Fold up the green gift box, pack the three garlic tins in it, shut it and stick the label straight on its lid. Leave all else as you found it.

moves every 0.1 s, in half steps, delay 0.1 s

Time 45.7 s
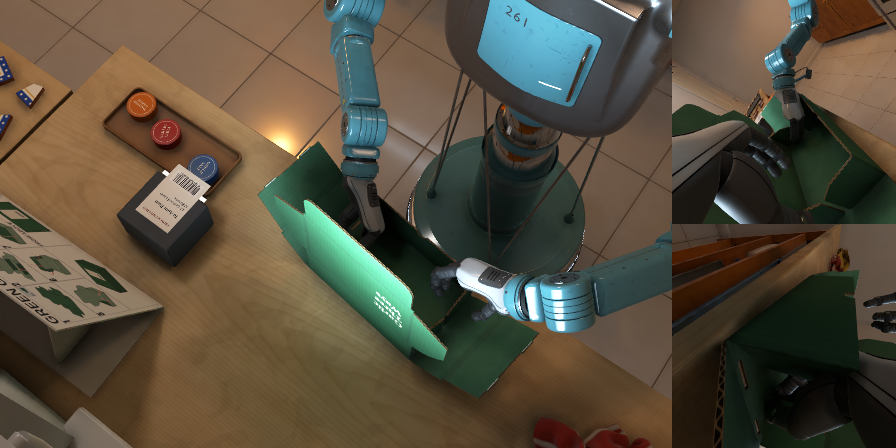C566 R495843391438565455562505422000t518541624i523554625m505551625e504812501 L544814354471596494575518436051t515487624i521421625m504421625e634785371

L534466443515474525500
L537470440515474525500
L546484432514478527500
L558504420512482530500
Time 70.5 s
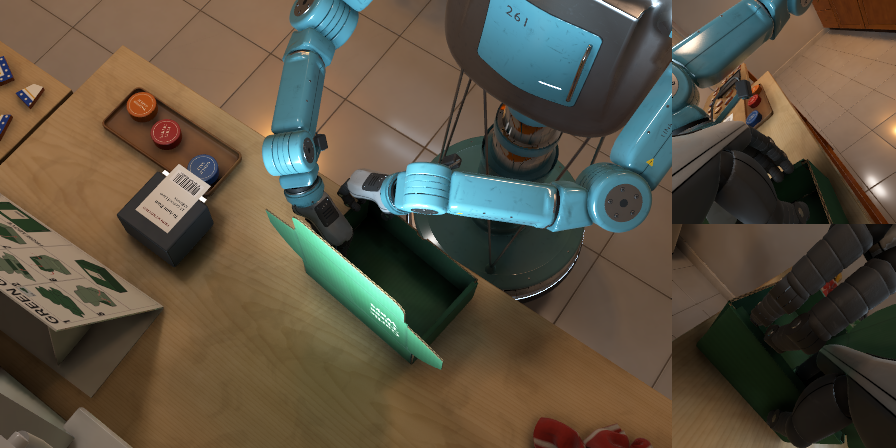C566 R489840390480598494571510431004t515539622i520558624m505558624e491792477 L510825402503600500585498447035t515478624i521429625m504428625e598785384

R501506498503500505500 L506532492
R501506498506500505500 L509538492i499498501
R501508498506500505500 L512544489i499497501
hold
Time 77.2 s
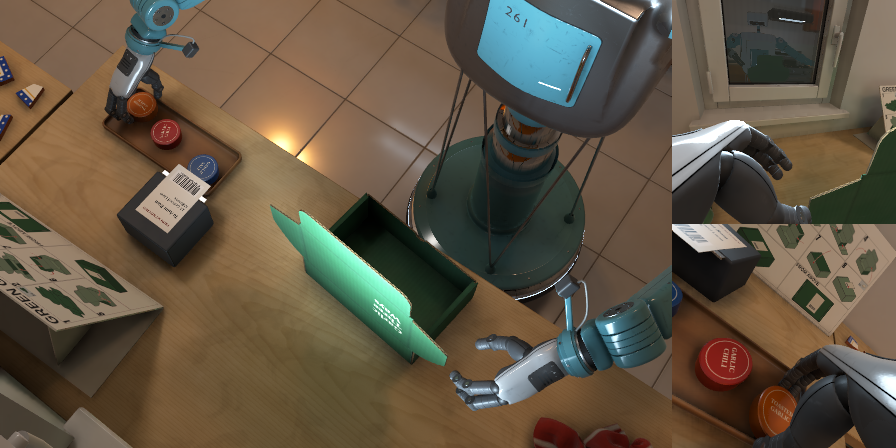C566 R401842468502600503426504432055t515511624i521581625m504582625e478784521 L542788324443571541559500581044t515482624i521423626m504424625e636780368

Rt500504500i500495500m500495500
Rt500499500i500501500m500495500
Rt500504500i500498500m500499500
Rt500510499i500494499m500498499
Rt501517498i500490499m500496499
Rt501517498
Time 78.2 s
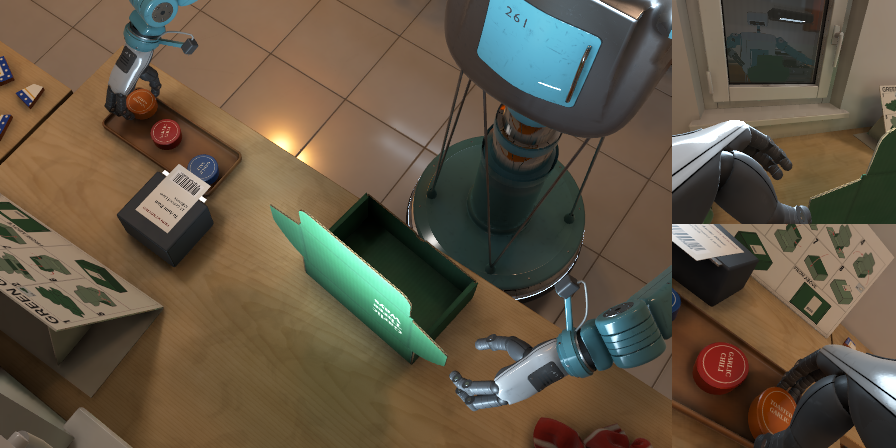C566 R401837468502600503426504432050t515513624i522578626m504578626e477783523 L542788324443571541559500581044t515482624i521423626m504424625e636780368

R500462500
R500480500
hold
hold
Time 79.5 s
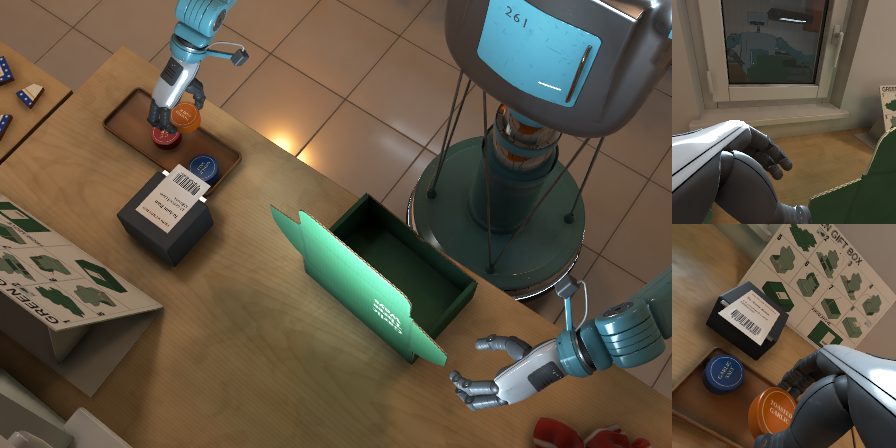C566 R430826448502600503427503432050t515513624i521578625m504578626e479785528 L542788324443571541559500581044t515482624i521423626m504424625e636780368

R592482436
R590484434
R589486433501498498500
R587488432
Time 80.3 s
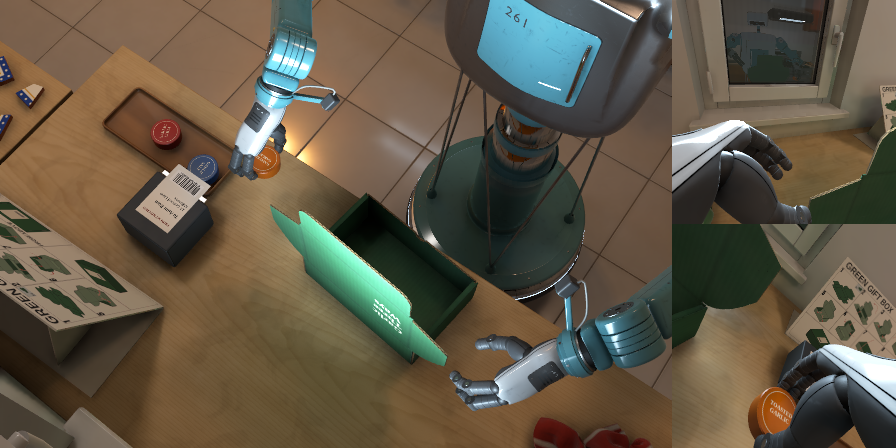C566 R468820420502600502429503430050t515513624i521578625m504578626e484795503 L542788324443571541559500581044t515482624i521423626m504424625e636780368

R587492429
R585492430498496499500
R585494430e532502423
R587494429
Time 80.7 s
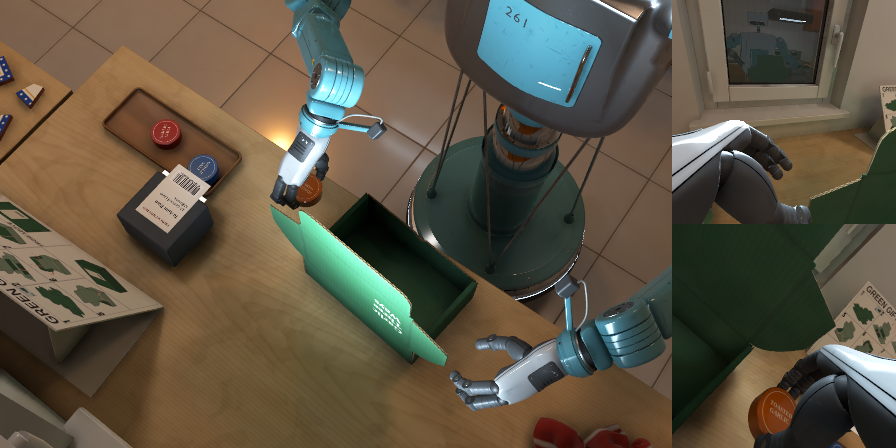C566 R486819405503600502430504429050t515513624i521578625m504578626e491798486 L542788324443571541559500581044t515482624i521423626m504424625e636779368

R586496426500498500500
R585498425
R582498425e538474422
R582498425e538466425
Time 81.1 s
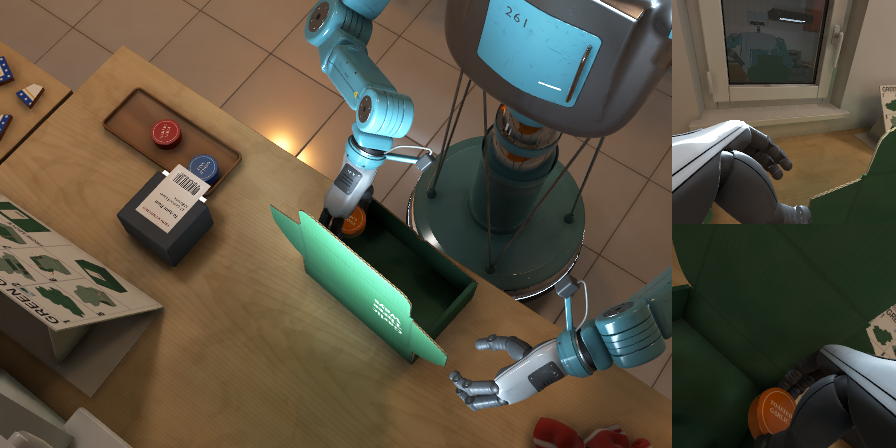C566 R502818391503600503431504428050t515513624i521578625m504578626e499797473 L542788324443571541559500581044t515482624i521423626m504424625e636779368

R581500424e551472428
R581504424e563474430
R577514428e552464437
R568528436e539456446
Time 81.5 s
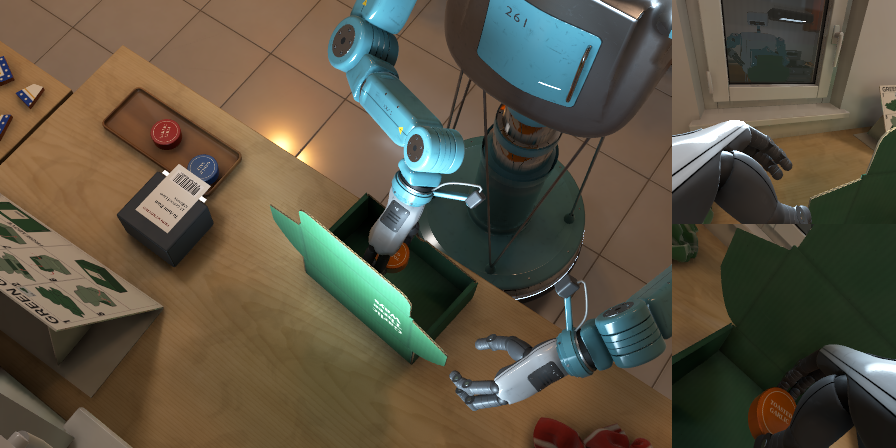C566 R521819373503600503431504428050t515513624i521578625m504578626e512788454 L542788324443571541559500581044t515482624i521423626m504424625e636779368

R541552459e521470468
R518572478e507488488
R504584493e500498500
R497582497e500500500
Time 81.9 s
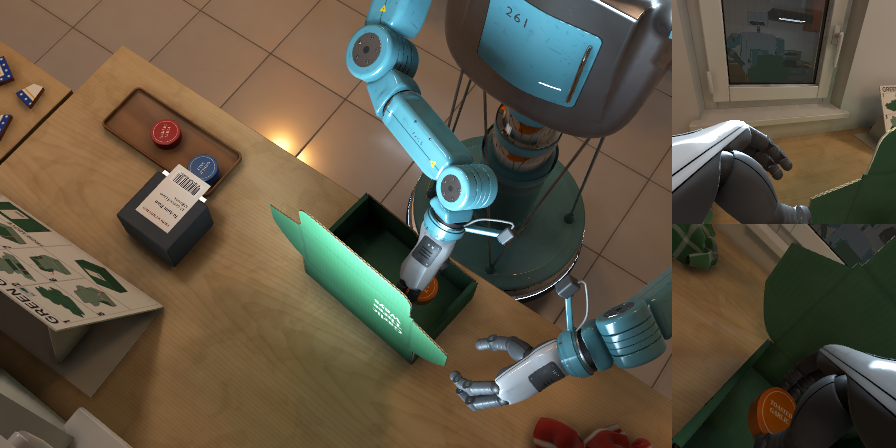C566 R529831365502600503431504428050t515513624i521578625m504578626e515784449 L542788324443571541559500581044t515482624i521423626m504424625e636780368

R497564500e500498500
R499542502e500496497
R500518500e498496499
hold
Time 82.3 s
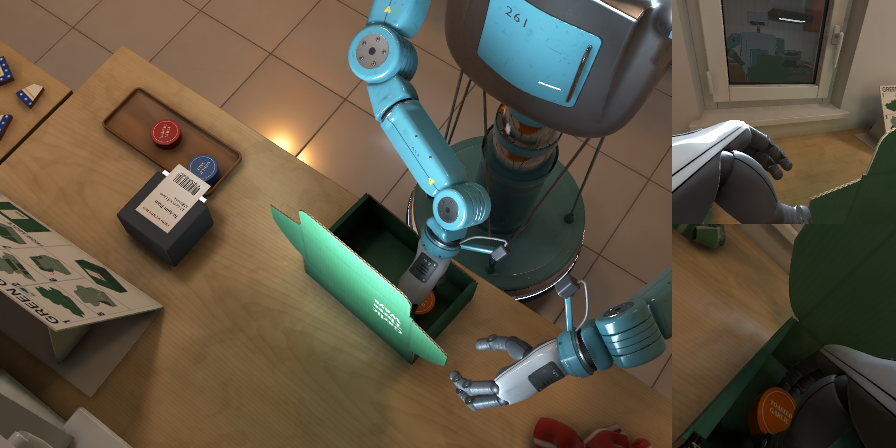C566 R529843365502600503431504428050t515513624i521578625m504578626e515783449 L542788324443571541559500581044t515482624i521423626m504424625e636779368

R500500500
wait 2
Rt500509499i500495499m501497499
Rt500499500i500499500m500499500e495490496
R500498500i500501500m500501500
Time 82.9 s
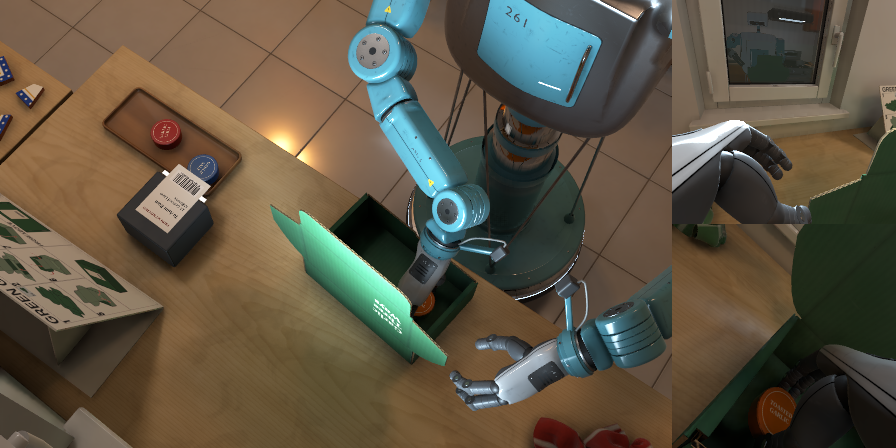C566 R529843365503600502431504428051t515512624i521578625m504578626e515782449 L542788324443571541559500581044t515482624i521423626m504424625e636780368

R500490500t500499500i500502500m500502500
R502460501t500499500i500502500m500503500e485478496
R502426501t500498500i500503500m500503500e472454490
R499408504t500493500i500508500m500509500e468440489
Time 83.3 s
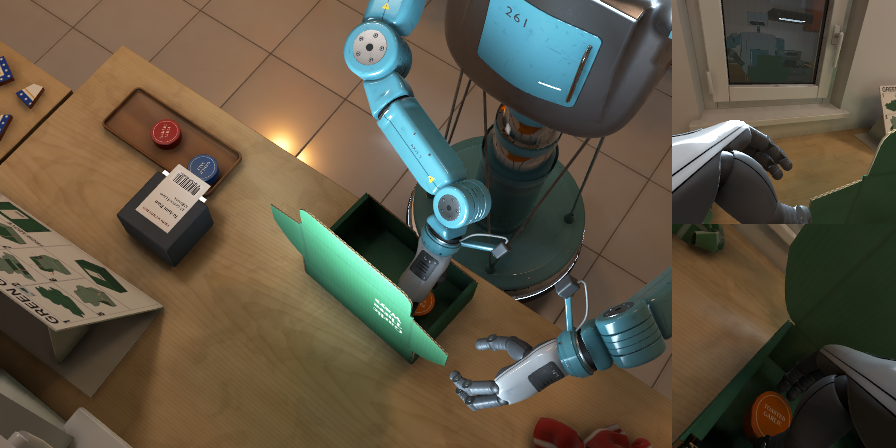C566 R529834365503600502431503428056t515510624i521581625m504581626e511777448 L542788324443571541559500581044t515482624i521423626m504424625e636779368

R494410511t500488500i500513500m500513500e467448496
R473428532502502501500t500491500i500511500e450468516
R449456556502506501500e431486539
R430480572500508500500e422498557
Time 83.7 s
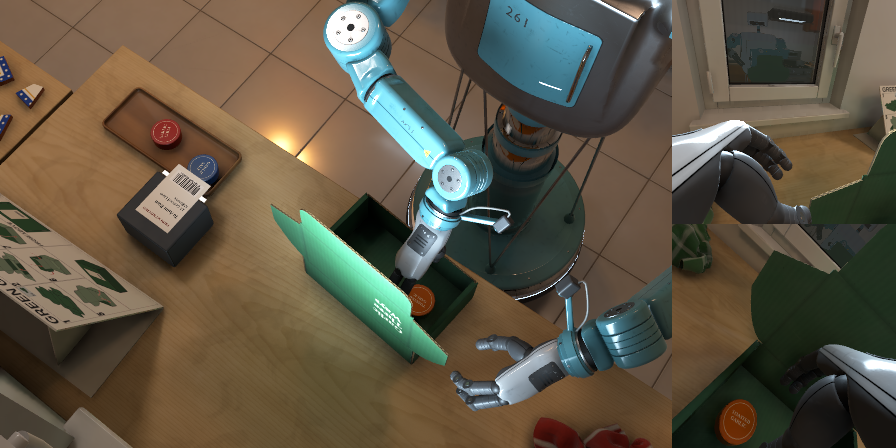C566 R524820372502600502429503429079t515500624i521594625m504594626e501770451 L542789324443571541559500581044t515482624i521423626m504424625e636780368

R424496580500510500500e424514570
R423506584500510500500
R423508582502510501500
R420506579502508501500
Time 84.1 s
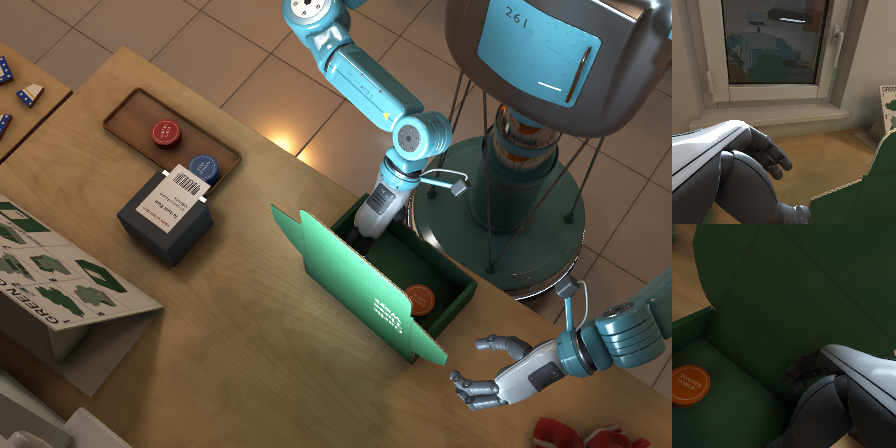C566 R510819387502600501425502433080t515499624i521594625m504594626e489772462 L542788324443571541559500581044t515482624i521423626m504424625e636780368

R418506575500508500500
R415510572500508500500e453492586
R412510570502508501500
R411510567502508501500
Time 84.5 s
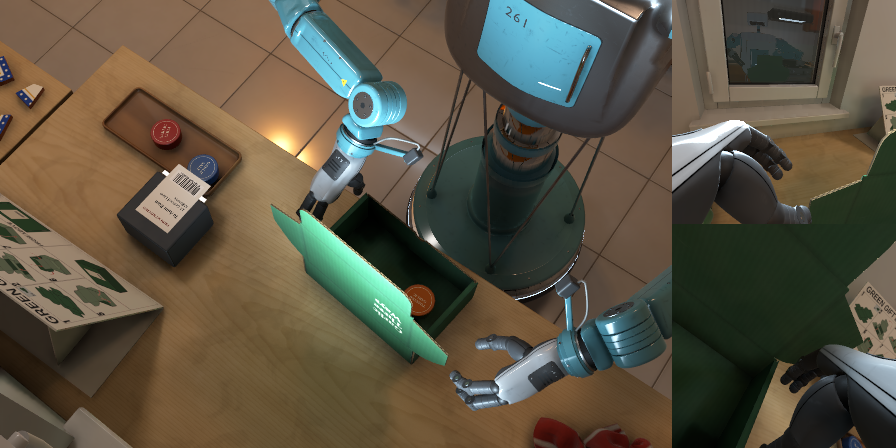C566 R490821404501600501421502439080t515499624i521594625m504594626e475772485 L542788324443571541559500581044t515482624i521423626m504424625e636779368

R410512566500508500500
R408512564500508500500
R408510564500506500500e482480581
R408510564500506500500e486478577
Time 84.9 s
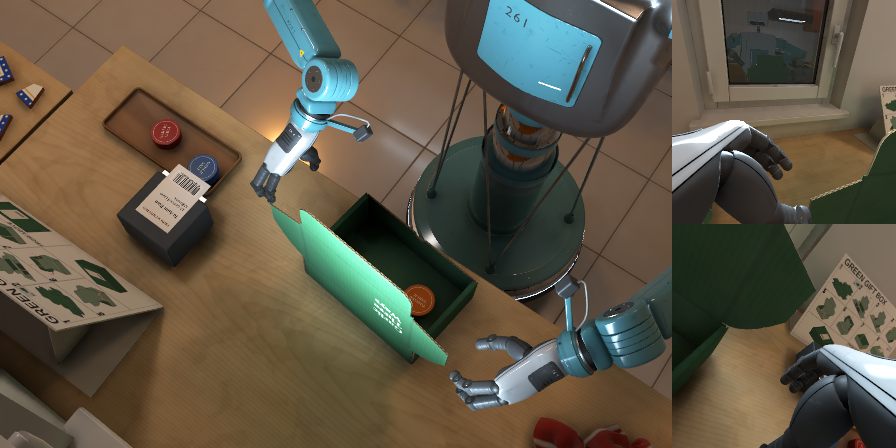C566 R471824418502600501418502443080t515499624i521594625m504594626e471769503 L542788324443571541559500581044t515482624i521423626m504424625e636779368

R407510563500508500500e491480570
R408512562500510500500e496484564
R406508560499510502500e500482557
R405508559500510503500
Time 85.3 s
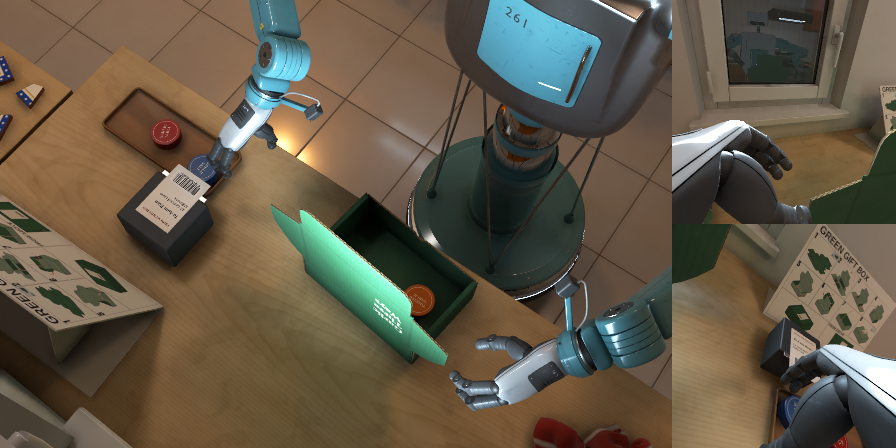C566 R454825430502600501415502447080t515499624i521594625m504594626e470766514 L542788324443571541559500581044t515482624i521423626m504424625e636780368

R403508558500510503500
R402508557500512500500
R403506555500512500500
R403506555499512502500
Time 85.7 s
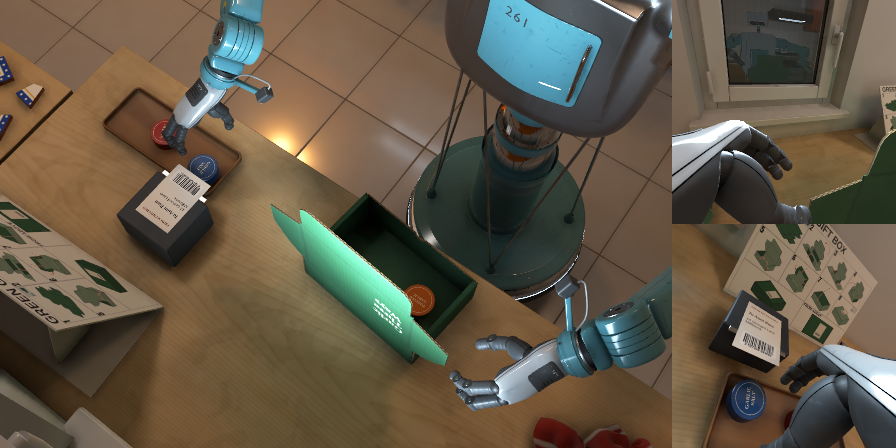C566 R431827443501600501411501455080t515499624i521594625m504594626e470763524 L542788324443571541559500581044t515482624i521423626m504424625e636779368

R408510552499512502500
R429526540499510502500
R453540526
R477530512500502503500
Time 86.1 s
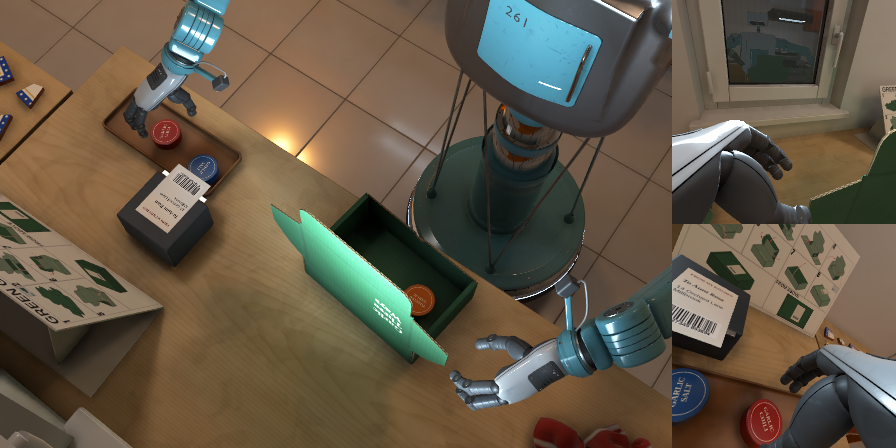C566 R415832452501600500408501461080t515499624i521594625m504594626e471764524 L542788324443571541559500581044t515482624i521423626m504424625e636779368

hold
hold
hold
hold
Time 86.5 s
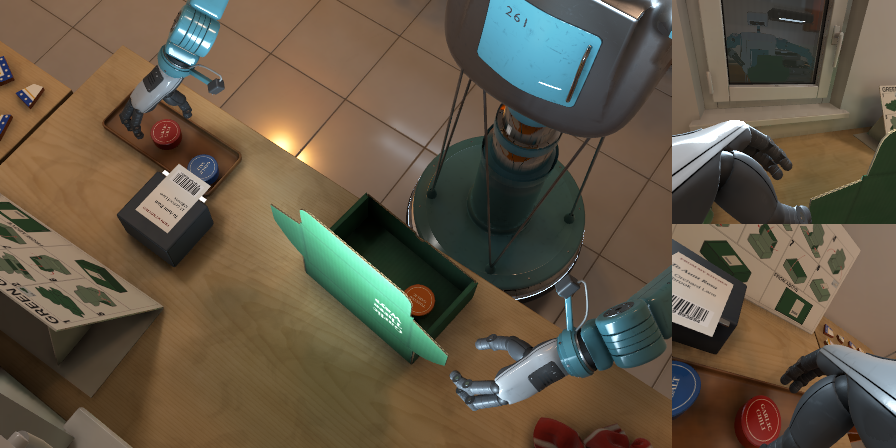C566 R414834452500600500408500461080t515499624i521594625m504594626e471765524 L542788324443571541559500581044t515482624i521423626m504424625e636779368

R500514500t500505500i500495500m500496500
R500526500
R500532500t500501500i500499500m501500500e499506489
R498530499t500506500i500497500m500498499
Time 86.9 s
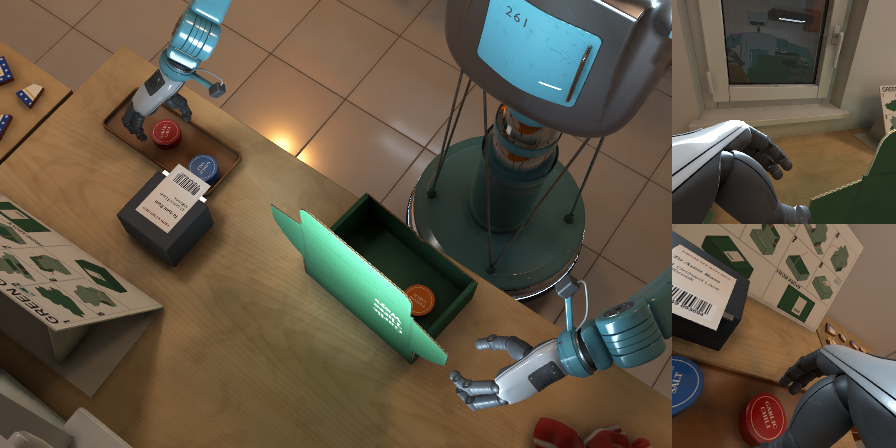C566 R414838453500600500408500461072t515503624i521590625m504591626e471766523 L542788324443571541559500581044t515482624i521423626m504424625e636779368

R500530497t500501500i500499500m500498500
R501530498t500505500i500497500m500498500
R500518500t500499500i500501500
Ri500501500
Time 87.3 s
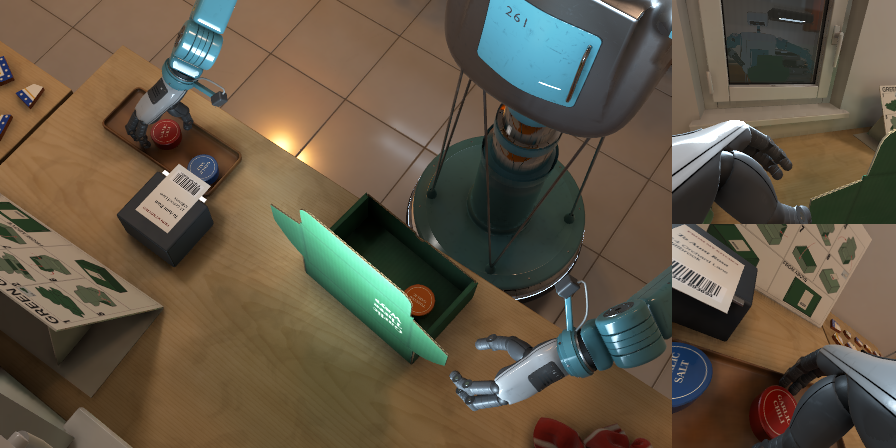C566 R414843452500600500408500461067t515506624i521588625m504589625e471768521 L542788324443571541559500581044t515482624i521423626m504424625e636779368

hold
R500500500
hold
Rt500504500i500495500m500495500
hold
Rt500504500i500495500m500495500
Rt500504500i500495500m500495500
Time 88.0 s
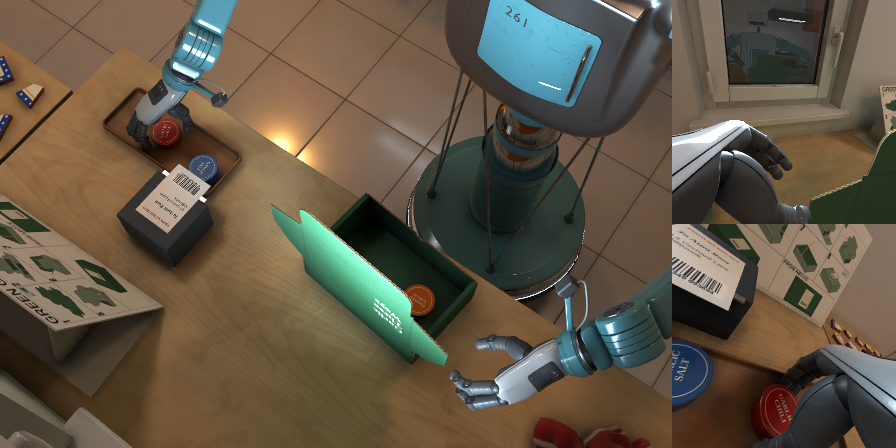C566 R414843452500600500408500461062t515508625i521585625m504585625e471768521 L542788324443571541559500581044t515482624i521423626m504424625e636779368

Rt500504500i500495500m500495500
Rt500504500i500495500m500495500
Rt500504500i500495500m500495500
Rt500499500i499500500m500498500
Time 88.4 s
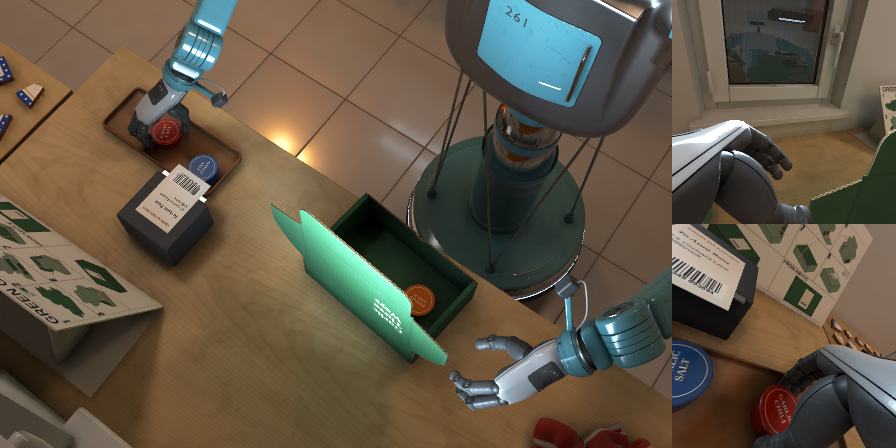C566 R414843452500600500408500461053t515511625i521580626m504580626e471768521 L542788324443571541559500581044t515482624i521423626m504424625e636779368

Rt500506500i500497500
Rt501512499i500493499m500497499
Rt501517498i500490499m500496499
Rm500495499
R500490500t501517498i499488499m500493499
R500470500
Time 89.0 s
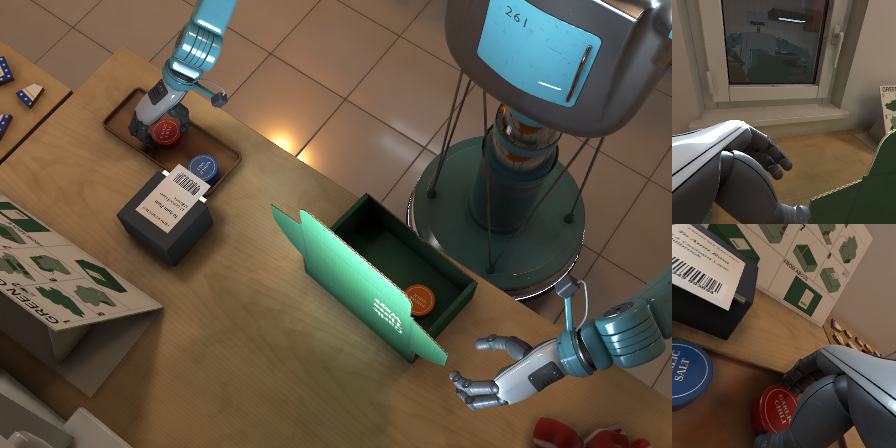C566 R414843452500600500408500461050t515513624i521579626m504579625e471768521 L542788324443571541559500581044t515482624i521423626m504424625e636779368

R500456500i500488498
R500452500
R500462500
R500480500
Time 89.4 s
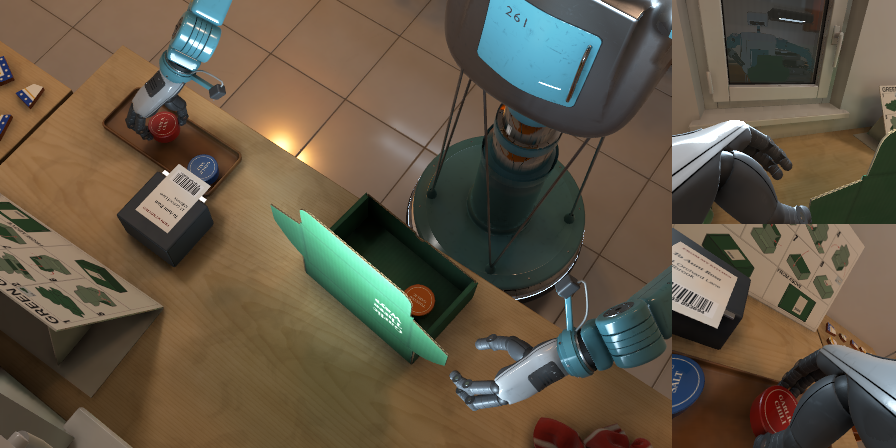C566 R414835452499600500408499461050t515513625i522577625m504578626e470765524 L542788324443571541559500581044t515482624i521423626m504424625e636779368

hold
hold
hold
R539492478
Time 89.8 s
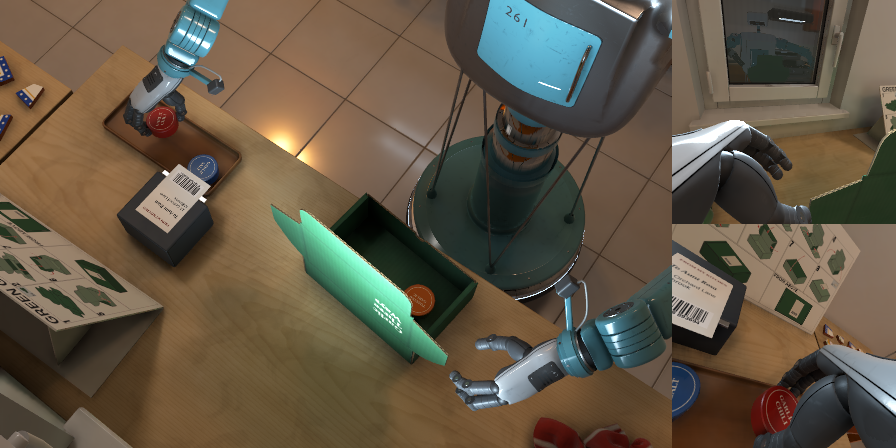C566 R414833452500600500408500461050t515513625i522577625m504578626e470764524 L542788324443571541559500581044t515482624i521423626m504424625e636779368

R579484454
R598482443
R597482442501498498500e497502479
R595482444e496502471
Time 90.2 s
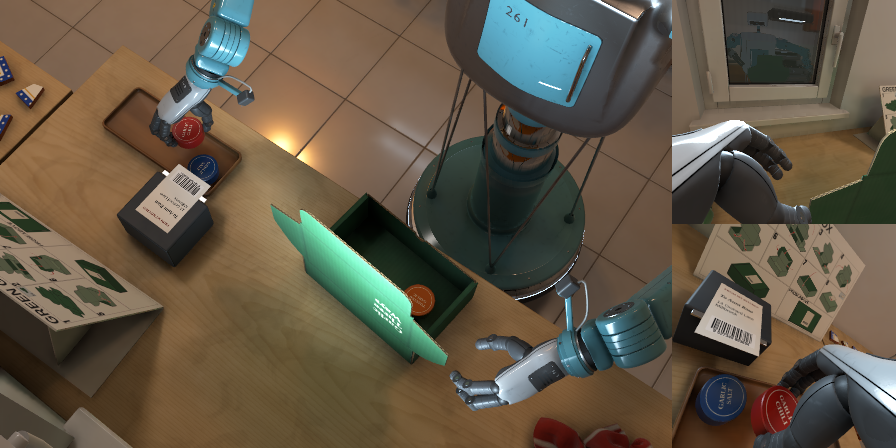C566 R430830443499600500408499461050t515513625i522577625m504578626e470765523 L542788324443571541559500581044t515482624i521423626m504424625e636779368

R594480442e496506463
R595480441500498500500e498510455
R592480438e500512443
R590480434
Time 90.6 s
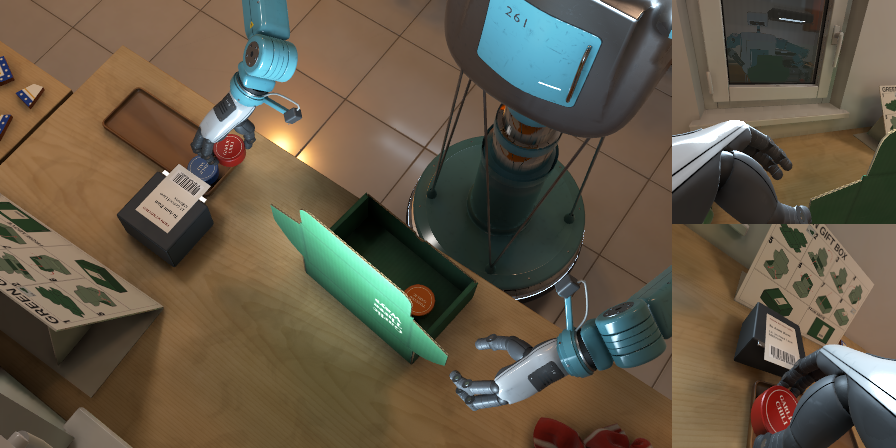C566 R452826429499600500408499460050t515513625i522577625m504578626e470767512 L542788324443571541559500581044t515482624i521423626m504424625e636779368

R589478433500498497500
R585476430500496497500
R585476430500496500500
R584478429500496500500e519504414
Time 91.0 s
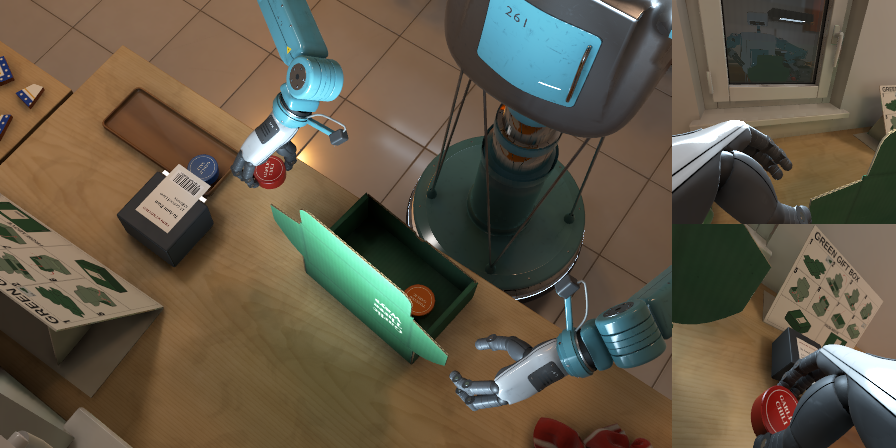C566 R470821415500600500409500458050t515513625i522577625m504578626e472770496 L542788324443571541559500581044t515482624i521423626m504424625e636779368

R585480428e525500409
R585484428500498500500e534502409
R587490429500498500500e541506409
R587496429500498500500e549506411
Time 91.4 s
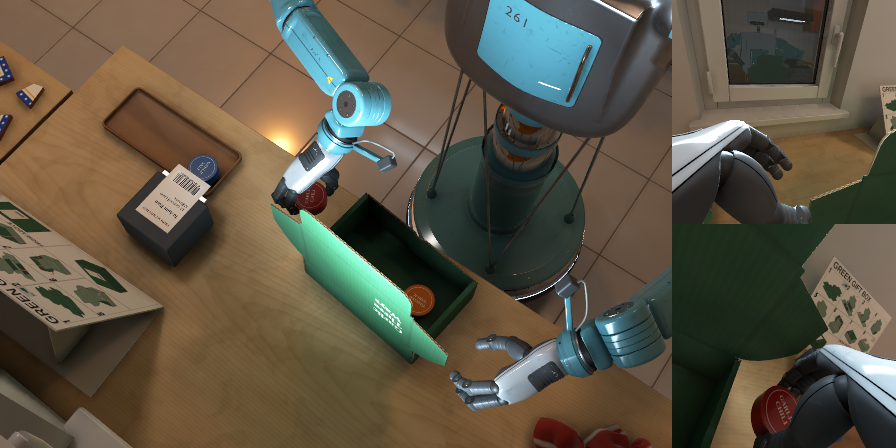C566 R486818402500600500410500457050t515513625i522577625m504578626e476770482 L542788324443571541559500581044t515482624i521423626m504424625e636779368

R587500429e557506415
R587502429e563502417
R587508432
R582520435
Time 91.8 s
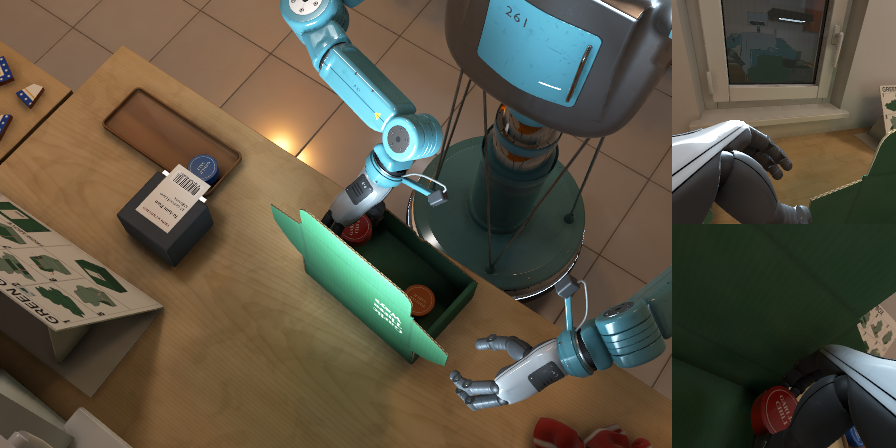C566 R504818387500600500410500456049t515513625i522577625m504578626e488771463 L542788324443571541559500581044t515482624i521423626m504424625e636779368

R573536443
R546556463
R521572481
R504584493
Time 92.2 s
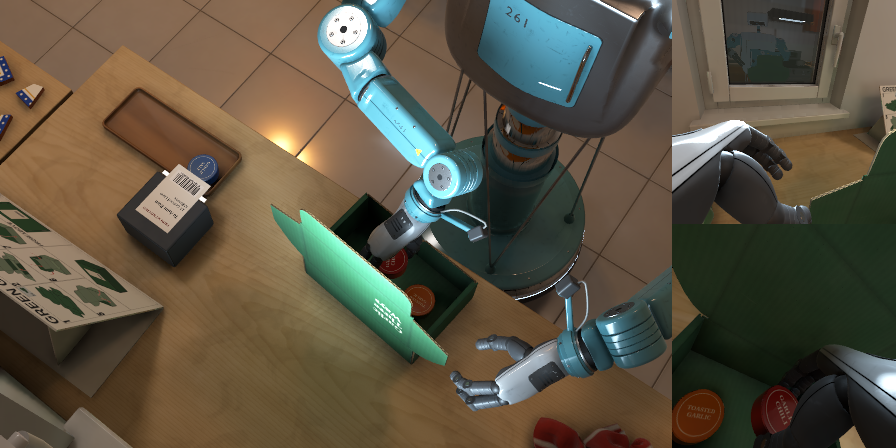C566 R517829376500600500410500456049t515513625i522577625m504578626e504777451 L542788324443571541559500581044t515482624i521423626m504424625e636780368

R500582497e517530504
R498562499
R498540499t500517497i499490498
R500520500500498500500
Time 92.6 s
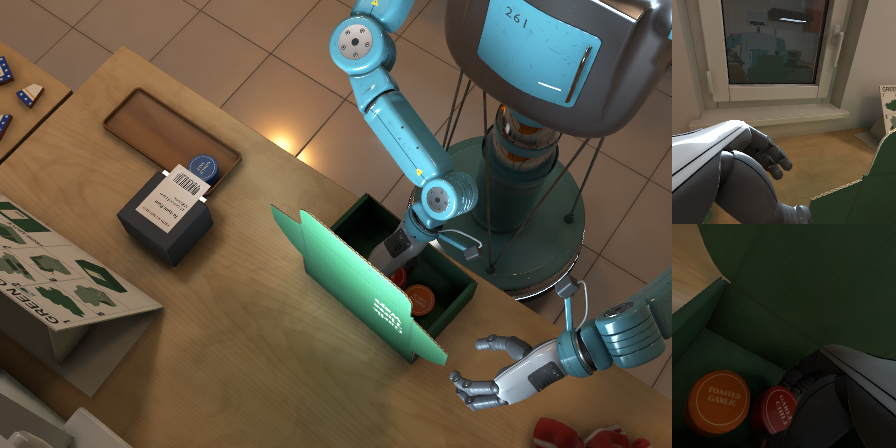C566 R517843376500600500410500456049t515513625i522577625m504578626e508782452 L542788324443571541559500581044t515482624i521423626m504424625e636780368

hold
hold
Rt500513499i499493499m501495499
Rt500504500i500498500m500498500
R500496500t500499500i500501500m500501500
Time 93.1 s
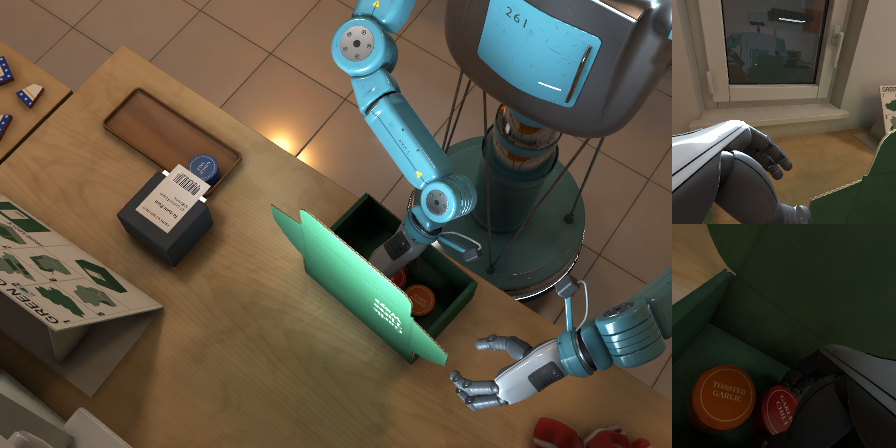C566 R517844376500600500410500455051t515512624i521577625m504578626e508782452 L542788324443571541559500581044t515482624i521423626m504424625e636780368

R500490500t500499500
R499460502t500499500i500502500m500502500
R500428503t500498500i500502500m500503500
R500412503t500495500i500506500m500507500
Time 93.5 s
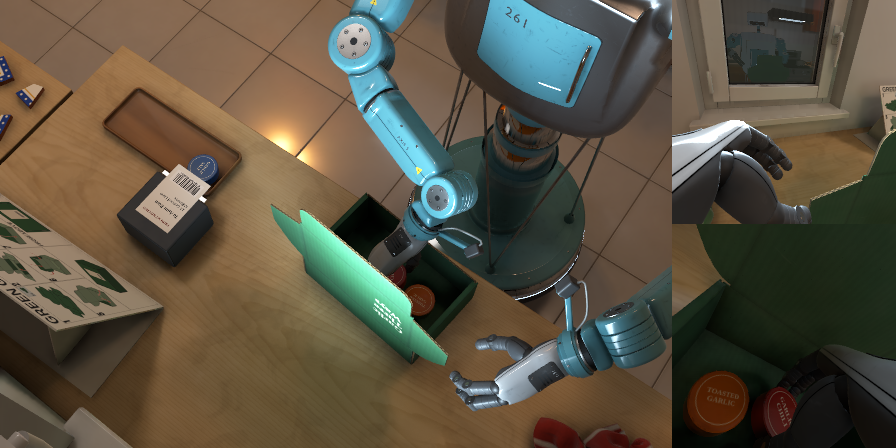C566 R517836376500600500411500455055t515510624i522580625m504581626e505779452 L542788324443571541559500581044t515482624i521423626m504424625e636780368

R498412509500502500500t500490500i500511500m500511500e476460498
R480430530498508499500t500490500i500513500m500512500e460468514
R457452555496514499500
R440478573496518499500
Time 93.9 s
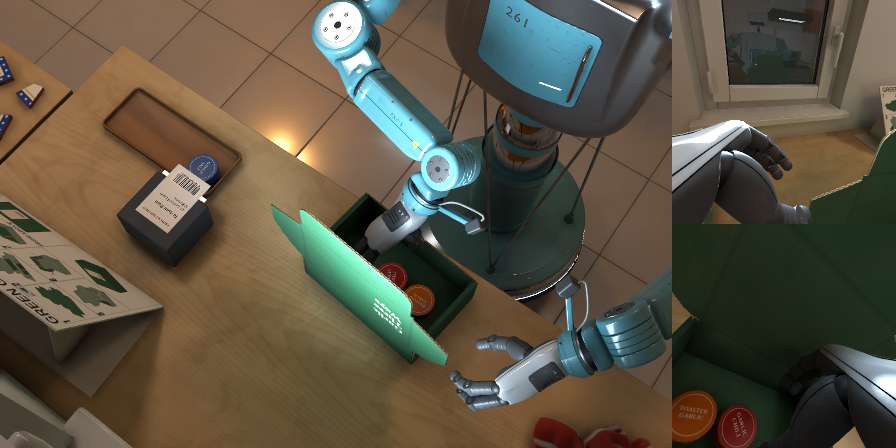C566 R513821382500600498408499460078t515500624i522593625m504594626e497774455 L542788324443571541559500581044t515482624i521423626m504424625e636780368

R433494582494520498500
R428504581494520498500
R424506577494520498500e444504578
R419506573494520498500e449498577
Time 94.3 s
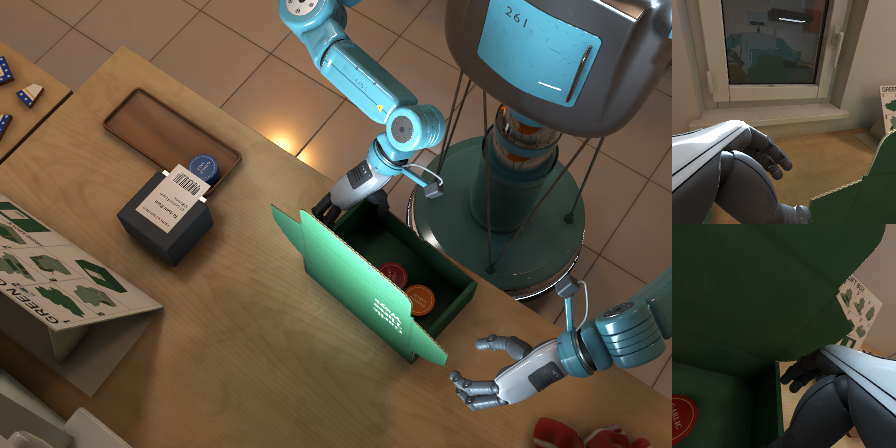C566 R500820396501600493404499472081t515499624i522594625m504595626e487776467 L542788324443571541559500581044t515482624i521423626m504424625e636780368

R415506570494520498500e455498580
R411506561497520497500e462496578
R407506556496520499500e469494576
R406506555494520498500e473490574
